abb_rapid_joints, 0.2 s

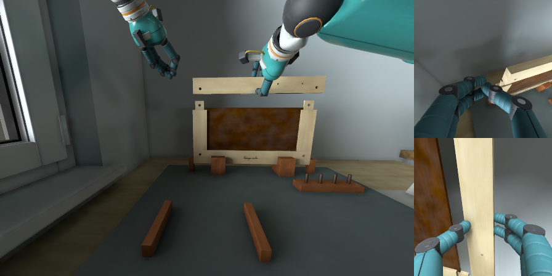R joints 54 84 -29 132 22 -96 81, 512 -414 332, 82 -51 -24, 20 -12 97, 35, tips 0 -29 145, 12 24 146, -12 24 146. L joints 103 12 -38 48 66 -65 89, 648 -175 362, 51 -61 -60, -79 -62 -4, 0, tips 0 6 145, 12 -3 146, -12 -3 146. Torso joints 483. Base. Head -29 10. Camera 190 -46 235, 86 -48 -18, -49 -87 0
T_ROB_R: MoveAbsJ [53.7,83.9,-29.2,131.9,22.3,-95.8,80.8], vmax, fine, tool0;
T_ROB_R: g_MoveTo 35.0;
T_ROB_R: Set_thumb [0.0,-28.6,145.3];
T_ROB_R: Set_index [11.5,23.6,146.4];
T_ROB_R: Set_middle [-11.5,23.5,146.3];
T_ROB_L: MoveAbsJ [103.2,12.5,-37.6,48.5,65.7,-64.8,89.1], vmax, fine, tool0;
T_ROB_L: g_MoveTo 0.0;
T_ROB_L: Set_thumb [0.0,5.9,144.7];
T_ROB_L: Set_index [11.5,-2.8,146.2];
T_ROB_L: Set_middle [-11.5,-2.7,146.1];
Set_torso [482.9];
Set_base [0.0,0.0,0.0];
Set_head [-29.4,10.3];

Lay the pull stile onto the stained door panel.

T_ROB_R: MoveAbsJ [53.3,82.8,-30.1,129.5,20.3,-93.6,80.3], vmax, fine, tool0;
T_ROB_R: g_MoveTo 20.0;
T_ROB_R: Set_thumb [0.0,-12.6,141.3];
T_ROB_R: Set_index [11.5,11.6,143.4];
T_ROB_R: Set_middle [-11.5,13.2,143.3];
T_ROB_L: Set_thumb [0.0,5.8,143.8];
T_ROB_L: Set_index [11.5,-2.3,145.5];
T_ROB_L: Set_middle [-11.5,-2.4,145.5];
